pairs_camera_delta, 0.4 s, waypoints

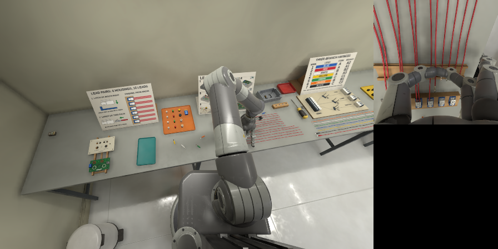R 399 61 1083, 3 61 79, 19 78 -60, 0, tips 0 -9 158, 30 109 170, 0 8 161, -30 110 169. Base. Camera 986, 0 -53 -85

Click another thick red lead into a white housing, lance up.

position x=-28 y=+3 z=-3 rotation rx=+1.5 ry=+0.4 rz=+0.4 thumb thumb_x=+0 thumb_y=+17 thumb_z=-12 index index_x=+0 index_y=-8 index_z=+4 middle middle_x=+0 middle_y=-28 middle_z=-21 ring ring_x=+0 ring_y=-9 ring_z=+5
